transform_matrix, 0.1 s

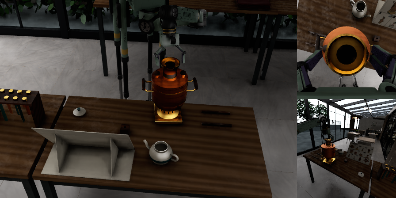R 781 -84 356, 34 -6 -94, -16 -99 0, 116. Base. Camera 2011 -619 1243, -73 25 -64, 32 95 0
matrix: 0.926 -0.165 0.340 0.781 -0.154 -0.986 -0.058 -0.084 0.345 0.002 -0.939 0.356; gripper: 0.116
base: 0.000 0.000 0.000

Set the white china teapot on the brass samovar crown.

matrix: 0.926 -0.164 0.340 0.781 -0.154 -0.986 -0.057 -0.084 0.345 0.001 -0.939 0.376
